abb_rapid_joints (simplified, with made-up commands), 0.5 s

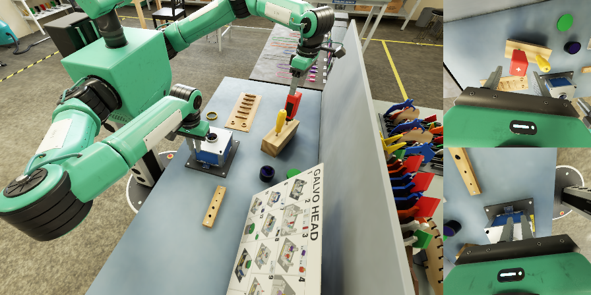R joints 109 49 -100 133 -78 85 -8, 406 -178 126, 0 0 -100, -100 0 0, 17. L joints 117 18 -110 66 -62 92 24, 701 111 251, -1 1 -100, -33 -94 0, 65. Torso joints 567. Base. Camera 669 -586 666, -24 61 -75, 94 33 -3
T_ROB_R: MoveAbsJ [108.9,49.2,-99.8,132.9,-77.9,85.2,-7.8], v10, fine, tool0;
T_ROB_R: g_MoveTo 16.9;
T_ROB_L: MoveAbsJ [116.8,17.6,-109.8,65.5,-62.4,91.6,24.3], v10, fine, tool0;
T_ROB_L: g_MoveTo 64.8;
Set_torso [567.4];
Set_base [0.0,0.0,0.0];

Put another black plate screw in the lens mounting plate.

T_ROB_R: MoveAbsJ [106.4,58.9,-103.8,122.7,-82.7,85.9,-27.4], v300, fine, tool0;
T_ROB_R: g_MoveTo 21.2;
T_ROB_L: MoveAbsJ [116.8,17.5,-109.8,65.4,-62.4,91.7,24.2], v10, fine, tool0;
Set_base [0.0,0.1,0.0];
